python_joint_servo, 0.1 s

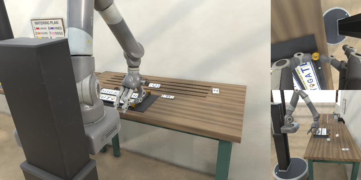R joints -25 17 -29 132 3 47 168, 413 0 891, -11 3 -99, -95 27 12, 20, tips 0 -24 158, 30 94 176, 0 20 160, -30 99 175. Torso joints 731. Base. Camera -440 -504 1382, 80 46 -38, 47 -88 -6
arm.servo_j([-0.441, 0.304, -0.505, 2.309, 0.059, 0.813, 2.937])
arm.gripper.move(0.020)
arm.move_thumb(0.000, -0.024, 0.158)
arm.move_index(0.030, 0.094, 0.176)
arm.move_middle(0.000, 0.020, 0.160)
arm.move_ring(-0.030, 0.099, 0.175)
torso.move(0.731)
base.move(0.000, 0.000, 0.000)

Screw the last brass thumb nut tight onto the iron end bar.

arm.servo_j([-0.440, 0.307, -0.506, 2.309, 0.060, 0.812, 2.938])
arm.gripper.move(0.005)
arm.move_thumb(0.000, -0.014, 0.153)
arm.move_middle(0.000, 0.005, 0.153)
arm.move_ring(-0.030, 0.098, 0.175)
